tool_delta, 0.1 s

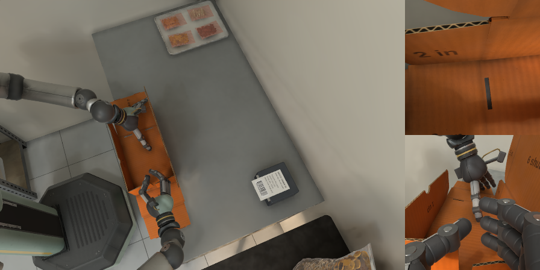R -184 1074 275, -38 11 92, 88 -26 40, 9, tips 0 -10 141, 23 16 146, 0 16 146, -23 16 146. L -223 1163 515, 52 84 16, 20 6 -98, 126, tips 0 103 125, 23 -102 129, 0 -102 129, -23 -102 129. Base. Camera 1929, 0 93 37, 100 0 0

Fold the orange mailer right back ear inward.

R491496502501500496511t500491503i500502500m500503501r500502500 L486502515502500506500t500483513i500500500m500500500r500518511 B500500500
